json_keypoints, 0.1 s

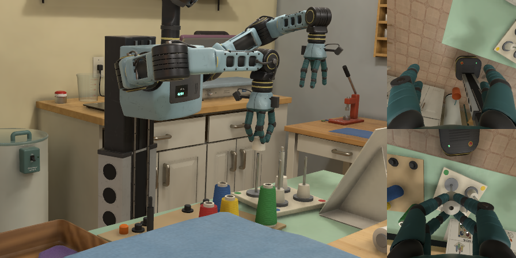R 434 -116 189, 0 0 -100, 7 100 0, 6, tips 19 -11 130, 19 11 130, -19 11 130, -19 -11 131. L 449 299 315, 0 0 -100, 0 -100 0, 112, tips 19 66 131, 19 -66 131, -19 -66 131, -19 66 131. Base. Camera 1075 -1655 524, -48 86 -19, 87 49 3
{"right": {"points": [433.5, -115.4, 309.1, 432.6, -128.7, 189.2, 434.5, -102.8, 189.1], "thumb": [18.8, -11.4, 130.0], "index": [18.6, 10.8, 130.4], "middle": [-18.6, 11.3, 130.3], "ring": [-18.6, -11.3, 130.6]}, "left": {"points": [448.9, 299.5, 435.5, 448.7, 233.5, 315.5, 448.6, 365.2, 315.4], "thumb": [18.6, 66.1, 131.0], "index": [18.6, -66.1, 131.0], "middle": [-18.6, -66.1, 131.0], "ring": [-18.6, 66.1, 131.0]}, "base": [0.0, 0.0, 0.000]}

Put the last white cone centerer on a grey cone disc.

{"right": {"points": [433.0, -116.4, 307.2, 432.3, -126.6, 187.2, 433.8, -106.6, 187.2], "thumb": [18.2, -9.2, 129.1], "index": [18.6, 5.6, 128.5], "middle": [-18.6, 6.7, 128.6], "ring": [-18.6, -5.3, 128.6]}, "left": {"points": [448.7, 299.3, 435.5, 448.6, 233.4, 315.6, 448.5, 365.1, 315.5]}, "base": [0.1, 0.2, 0.000]}
